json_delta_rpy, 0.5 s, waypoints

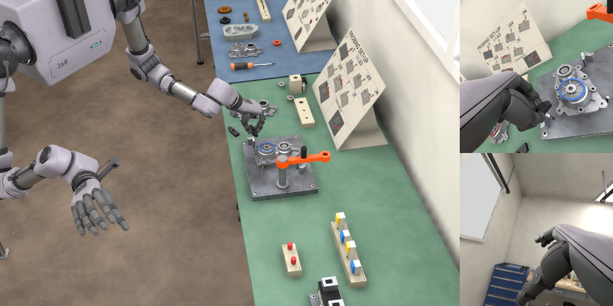R 569 -331 465, 88 -15 -44, 31 -50 81, 96, tips 15 -12 123, 26 105 124, 5 106 125, -16 106 122, -40 102 103. L 350 432 114, 0 1 -100, -47 -88 -1, 14, tips 15 -32 124, 22 -61 126, 5 -61 125, -12 -42 56, -28 -39 51. Base. Camera 1291 -741 1333, -50 56 -66, 78 62 -7

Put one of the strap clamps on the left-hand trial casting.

{"right": {"position": {"x": 0.0, "y": 0.5, "z": -0.2}, "rotation": {"roll": 0.1, "pitch": 0.0, "yaw": 0.2}}, "left": {"position": {"x": 0.4, "y": 0.0, "z": -6.0}, "rotation": {"roll": -0.1, "pitch": 0.0, "yaw": 0.0}, "grip": 0.00, "thumb": {"thumb_x": 2.9, "thumb_y": -23.4, "thumb_z": -8.8}, "index": {"index_x": -1.0, "index_y": 13.4, "index_z": -4.5}, "middle": {"middle_x": 0.0, "middle_y": 12.2, "middle_z": -5.3}, "ring": {"ring_x": 0.2, "ring_y": 0.8, "ring_z": 0.4}, "little": {"little_x": 0.3, "little_y": 0.3, "little_z": 0.8}}, "base": {"forward": 0.0, "left": 0.1, "turn_left": 0.0}}
